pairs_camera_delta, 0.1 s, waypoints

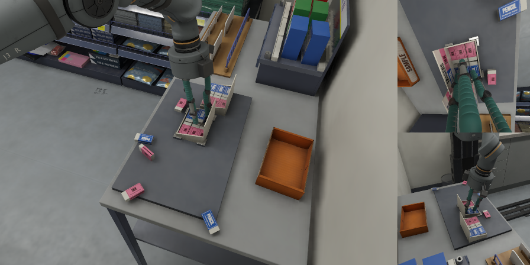R -1 -54 785, 13 76 63, -98 21 -5, 37. Camera 1483, 4 -62 -78

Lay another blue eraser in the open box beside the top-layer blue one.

position x=+0 y=-5 z=-6 rotation rx=+0.1 ry=+0.0 rz=-0.1
